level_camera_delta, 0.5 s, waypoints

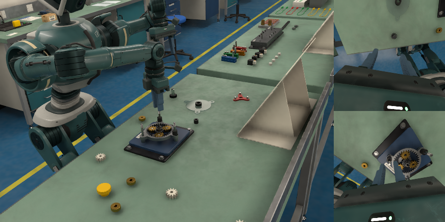R -66 559 1110, 1 100 0, 48 -1 -88, 24. L -31 479 1468, 13 98 -16, -79 0 -62, 61. Base. Camera 669, -3 46 89, 100 6 0

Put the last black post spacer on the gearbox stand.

R500500500 L560498465499500500500
